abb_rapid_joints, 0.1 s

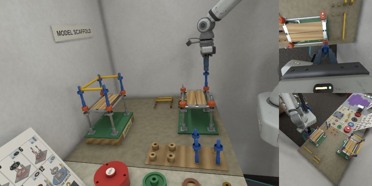R joints 13 2 127 0 51 -29, 414 -84 1071, 0 0 -100, 27 -96 0, 22. Torso joints 528. Base. Camera 262 864 1317, 50 -79 -35, -86 -49 -14
MoveAbsJ [13.4,2.0,126.7,0.0,51.4,-29.2], vmax, fine, tool0;
g_MoveTo 21.7;
Set_torso [527.8];
Set_base [0.0,0.0,0.0];

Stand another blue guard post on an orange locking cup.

MoveAbsJ [11.5,-0.6,124.7,0.0,55.9,-27.3], vmax, fine, tool0;
Set_base [-0.2,0.0,0.0];
